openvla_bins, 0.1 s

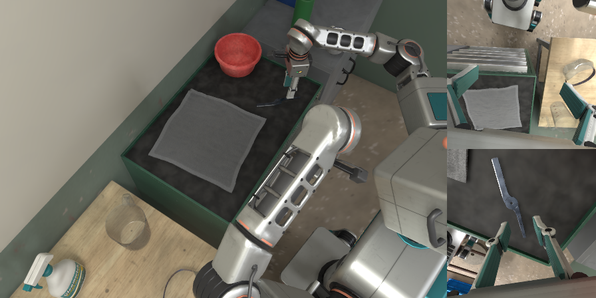R 243 -225 1339, -1 48 88, -10 -87 48, 45. L 186 92 857, 0 48 88, -67 65 -36, 144. Camera 1126, 0 -48 -88

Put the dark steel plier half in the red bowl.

128 130 131 128 128 128 80 128 128 128 128 128 128 255
